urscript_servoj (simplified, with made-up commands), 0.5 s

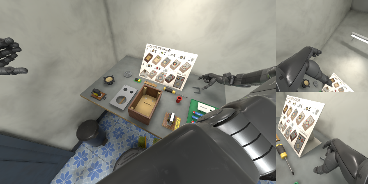R joints 15 103 -80 65 42 43 97, 262 -722 105, 34 35 -87, 85 -51 13, 53, tips 15 0 125, 15 93 126, 7 44 74, -10 40 66, -22 39 59. L joints 32 40 -2 124 -104 44 -114, 450 149 478, 18 -98 -7, -93 -14 -34, 96, tips 15 12 123, 21 -106 124, 4 -106 125, -13 -107 122, -28 -104 102. Torso joints 389. Base. Head -29 50. Camera 57 -40 616, 56 -31 -77, -49 -87 0
right: servoj([0.2618, 1.7899, -1.4030, 1.1355, 0.7398, 0.7455, 1.7001])
right: rq_move(114)
right: set_thumb([0.015, 0.000, 0.125])
right: set_index([0.015, 0.093, 0.126])
right: set_middle([0.007, 0.044, 0.074])
right: set_ring([-0.010, 0.040, 0.066])
right: set_little([-0.022, 0.039, 0.059])
left: servoj([0.5644, 0.7007, -0.0357, 2.1600, -1.8215, 0.7598, -1.9946])
left: rq_move(0)
left: set_thumb([0.015, 0.012, 0.123])
left: set_index([0.021, -0.106, 0.124])
left: set_middle([0.004, -0.106, 0.125])
left: set_ring([-0.013, -0.107, 0.122])
left: set_little([-0.028, -0.104, 0.102])
set_torso([0.389])
set_base([0.000, 0.000, 0.0000])
set_head([-0.5097, 0.8764])

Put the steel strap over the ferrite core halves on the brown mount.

right: servoj([0.1977, 1.5016, -1.3886, 0.5965, 0.6110, 1.0037, 2.1016])
right: set_middle([0.007, 0.044, 0.073])
right: set_little([-0.021, 0.039, 0.059])
left: servoj([0.5626, 0.7017, -0.0338, 2.1588, -1.8175, 0.7589, -1.9977])
set_base([0.000, 0.000, 0.0001])
